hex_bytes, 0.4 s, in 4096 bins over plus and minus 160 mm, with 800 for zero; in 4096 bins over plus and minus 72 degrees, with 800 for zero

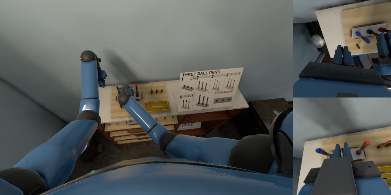R -137 717 523, -9 61 78, 99 0 12, 14. L -290 660 503, 0 100 0, 98 0 -22, 8. Base. Camera 859, 0 85 52, 100 0 0

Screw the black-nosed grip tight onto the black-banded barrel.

800800800800800800C92800800800800800800FF1800800800
